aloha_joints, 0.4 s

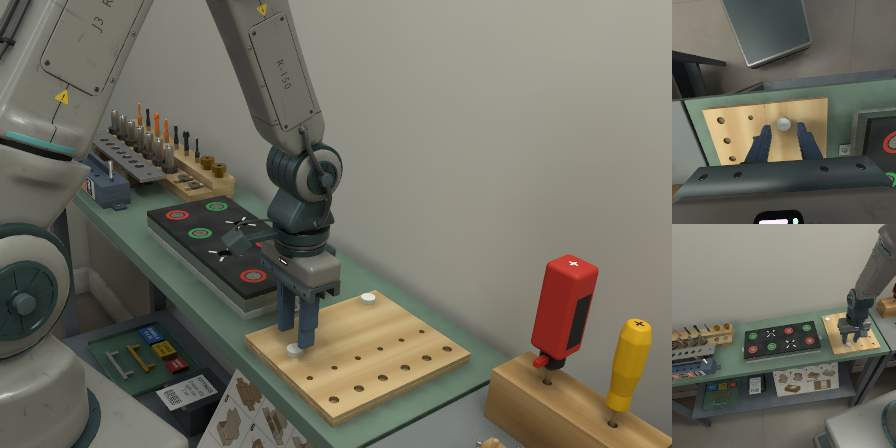R joints -3 26 -9 132 11 23 -1, 422 -31 54, -1 0 -100, 24 97 0, 36. Torso joints 531. Base. Camera -146 -526 552, 72 56 -42, 63 -77 6
[-0.053, 0.452, -0.159, 2.312, 0.186, 0.395, -0.026, 0.33, 0.531, 0.000, 0.000, 0.000]

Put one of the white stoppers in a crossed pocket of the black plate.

[-0.046, 0.470, -0.153, 2.311, 0.192, 0.377, -0.031, 0.33, 0.531, 0.000, 0.000, 0.000]
